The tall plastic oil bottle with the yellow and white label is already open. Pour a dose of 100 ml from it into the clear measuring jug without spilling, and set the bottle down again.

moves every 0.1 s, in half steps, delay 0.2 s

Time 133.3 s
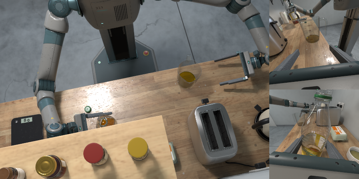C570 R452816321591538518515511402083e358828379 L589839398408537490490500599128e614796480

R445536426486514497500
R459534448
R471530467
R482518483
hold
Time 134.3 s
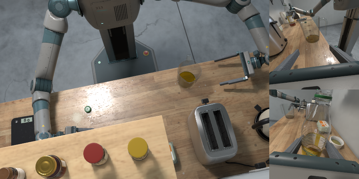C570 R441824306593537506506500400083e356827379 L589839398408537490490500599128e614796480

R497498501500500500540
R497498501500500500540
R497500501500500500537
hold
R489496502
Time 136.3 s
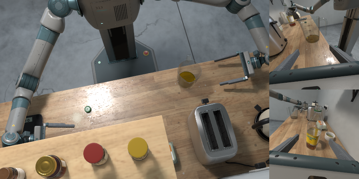C570 R410812304593537506506500400128e342816380 L589839398408537490490500599128e614796480

hold
hold
hold
hold
hold
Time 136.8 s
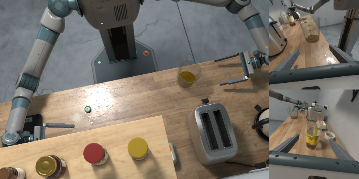C570 R410812304593537506506500400128e342816380 L589839398408537490490500599128e614796480

hold
hold
hold
hold
hold
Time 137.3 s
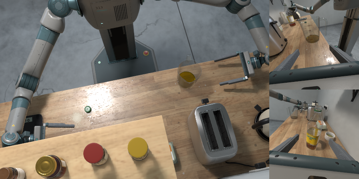C570 R410812304593537506506500400128e342816380 L589839398408537490490500599128e614796480

hold
hold
hold
hold
hold
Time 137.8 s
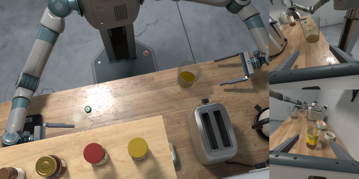C570 R410812304593537506506500400128e342816380 L589839398408537490490500599128e614796480

done
